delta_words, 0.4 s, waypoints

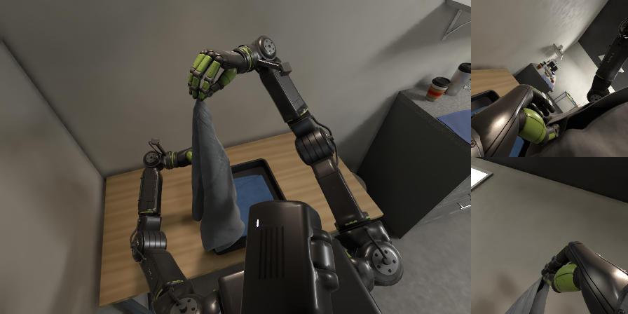R -88 317 464, -59 50 -63, -35 -87 -36, 0, tips 14 43 124, 22 50 125, 5 50 126, -12 47 122, -27 48 109. L -103 660 566, 83 -1 -56, -56 1 -83, 23, tips 15 -26 124, 21 -64 125, 4 -64 125, -12 -65 122, -28 -66 109. Base. Camera 1029, -3 75 66, 100 4 0

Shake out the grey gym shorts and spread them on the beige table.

R right 1 near 1 cw 1t507541473i496474485m500488493r500501500l500500500 L left 3 near 6 close 13t500495500i500508500m500507500r500509500l500507500 B500500500
